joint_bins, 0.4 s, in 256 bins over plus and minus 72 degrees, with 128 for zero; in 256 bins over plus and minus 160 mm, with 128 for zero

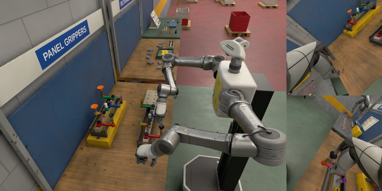R joints 81 33 -87 121 61 -42 28, 467 136 205, 1 4 -100, 7 100 4, 30, tips 13 19 134, 16 83 134, 7 47 80, -11 44 71. L joints 95 117 -104 121 94 -41 11, 500 551 334, 0 0 -100, -98 20 0, 26, tips 14 -21 134, 16 -80 136, 7 -47 80, -11 -44 71. Torso joints 844. Base. Camera 372 1093 1134, 18 -79 -58, -98 -19 -5

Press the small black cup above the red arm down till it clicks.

130 129 129 129 131 127 128 70 128 128 128 128 128 128 128 128 128 128 128 128 128 128 128 128 128 128 128 65 128 128 128 128 128 128 128 128 128 128 128 128 128 128 128 128
